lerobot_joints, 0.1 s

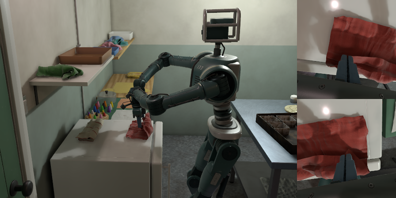R joints 92 36 -113 96 96 -68 56, 449 -157 76, -9 5 -99, 2 -100 -6, 1. L joints 73 13 -87 82 80 -86 66, 452 1 76, -9 -5 -99, -3 -100 5, 2. Torso joints 470. Base. Camera 291 1581 773, 6 -95 -32, -100 -7 0
{"right_j1.pos": 91.8, "right_j2.pos": 36.4, "right_j3.pos": -113.1, "right_j4.pos": 96.2, "right_j5.pos": 95.8, "right_j6.pos": -68.1, "right_j7.pos": 55.6, "right_grip.pos": 1, "left_j1.pos": 72.9, "left_j2.pos": 13.5, "left_j3.pos": -87.0, "left_j4.pos": 81.9, "left_j5.pos": 79.6, "left_j6.pos": -86.1, "left_j7.pos": 66.3, "left_grip.pos": 2, "t1.pos": 470.0, "forward.pos": 0.0, "left.pos": 0.0, "turn_left.pos": 0.0}

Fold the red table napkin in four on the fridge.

{"right_j1.pos": 91.8, "right_j2.pos": 34.7, "right_j3.pos": -114.1, "right_j4.pos": 93.0, "right_j5.pos": 95.6, "right_j6.pos": -66.6, "right_j7.pos": 54.2, "right_grip.pos": 1, "left_j1.pos": 72.8, "left_j2.pos": 12.7, "left_j3.pos": -87.2, "left_j4.pos": 78.5, "left_j5.pos": 78.5, "left_j6.pos": -84.6, "left_j7.pos": 63.9, "left_grip.pos": 1, "t1.pos": 469.0, "forward.pos": 0.0, "left.pos": 0.0, "turn_left.pos": 0.0}
